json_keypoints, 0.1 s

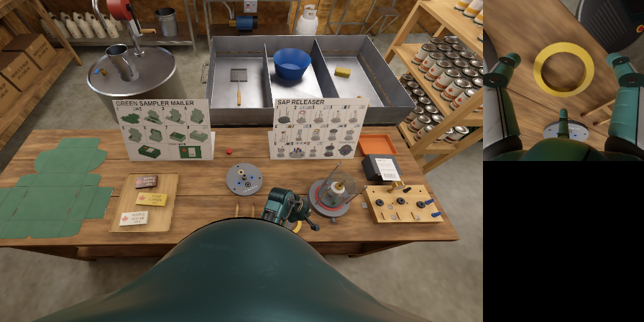R 350 -184 47, -1 0 -100, -19 98 0, 146, tips 0 -81 153, 70 41 153, -70 41 152. Base. Head 1 57. Camera 99 2 860, 54 1 -84, 3 -100 0
{"arm": {"points": [350.4, -184.0, 167.2, 365.9, -265.6, 47.3, 333.7, -103.1, 47.1], "thumb": [0.0, -81.1, 152.7], "index": [70.4, 40.6, 152.5], "middle": [-70.2, 40.5, 152.3]}, "base": [0.0, 0.0, 0.000], "head": [0.026, 1.001]}

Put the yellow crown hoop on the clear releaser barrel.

{"arm": {"points": [349.8, -184.1, 150.4, 365.3, -265.6, 30.6, 333.1, -103.3, 30.2], "thumb": [0.0, -80.7, 152.7], "index": [70.3, 40.6, 152.6]}}
